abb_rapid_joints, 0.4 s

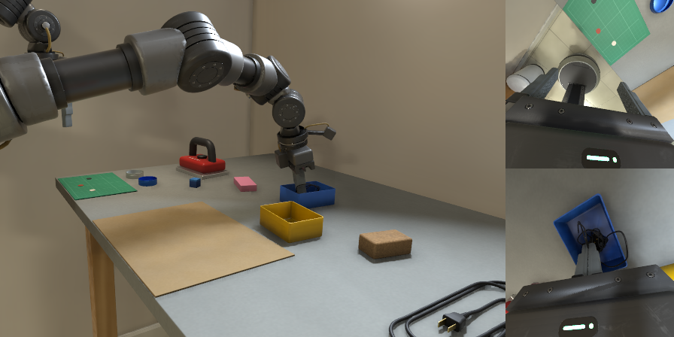R joints -66 139 33 50 -52 29 161, 663 -608 881, 27 -12 -96, -79 -60 -15, 0. L joints 149 -12 -132 94 -27 53 -155, 456 -40 1032, 0 0 -100, 0 -100 0, 110. Torso joints 599. Camera -254 -838 1153, 91 35 -23, 37 -93 3
T_ROB_R: MoveAbsJ [-65.8,139.3,33.3,50.2,-52.5,29.1,161.2], vmax, fine, tool0;
T_ROB_R: g_MoveTo 0.0;
T_ROB_L: MoveAbsJ [148.7,-11.8,-131.5,94.0,-27.2,53.3,-154.8], vmax, fine, tool0;
T_ROB_L: g_MoveTo 110.0;
Set_torso [598.9];

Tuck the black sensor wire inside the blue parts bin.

T_ROB_R: MoveAbsJ [-63.9,132.7,37.6,56.1,-48.6,32.1,158.5], vmax, fine, tool0;
T_ROB_L: MoveAbsJ [148.6,-11.7,-131.6,94.0,-27.2,53.3,-154.9], vmax, fine, tool0;
